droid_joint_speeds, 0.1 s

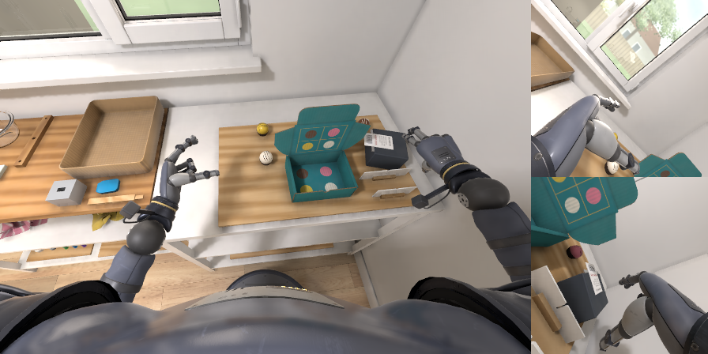R joints -27 50 19 117 30 -25 -8, 494 -455 149, 58 -33 -74, 80 42 44, 96, tips 15 -12 123, 23 106 124, 6 106 125, -10 40 66, -21 39 60. L joints -28 23 -6 130 -8 -4 112, 433 155 215, 57 -82 2, -82 -57 -8, 96, tips 15 12 123, 23 -106 124, 6 -106 125, -10 -40 67, -21 -39 60. Torso joints 783. Base. Camera 118 -1 639, 51 0 -86, -1 -100 0

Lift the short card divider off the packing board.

[0.07, 0.15, 0.03, -0.05, 0.54, -0.24, 0.48, 0.00, 0.000, 0.000, 0.000, 0.000, 0.000, 0.000, 0.000, 0.000, 0.000, 0.000, 0.000, 0.000, 0.000, 0.000, 0.000, 0.00, 0.00, 0.00, 0.00, 0.00, 0.00, 0.00, 0.00, 0.000, 0.000, 0.000, 0.000, 0.000, 0.000, 0.000, 0.000, 0.000, 0.000, 0.000, 0.000, 0.000, 0.000, 0.000, 0.000, 0.000, 0.000, 0.00]
